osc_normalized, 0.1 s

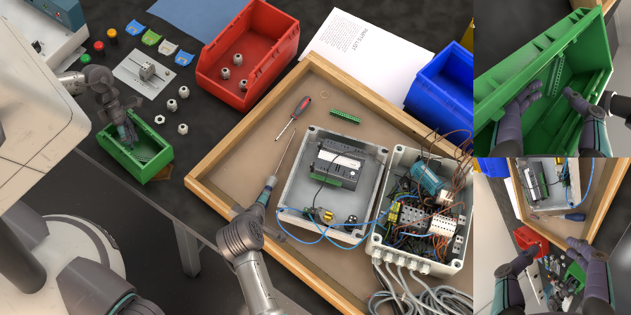R 350 -210 225, 68 18 -71, -71 -6 -70, 31, tips 0 -21 96, 8 21 97, -8 21 97. L 365 163 44, -20 -63 -75, -65 -49 58, 23, tips 0 17 96, 8 -17 97, -8 -17 97. Camera -65 -439 1334, 37 26 -89, 59 -81 1

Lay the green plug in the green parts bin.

[0.000, 0.000, 0.000, 0.000, 0.000, 0.000, 0.26, 0.000, 0.000, 0.000, 0.000, 0.000, 0.000, 0.000, 0.000, 0.000, -0.001, 0.007, 0.105, 0.000, 0.000, 0.000, 0.44, 0.000, 0.000, 0.000, 0.000, 0.000, 0.000, 0.000, 0.000, 0.000]
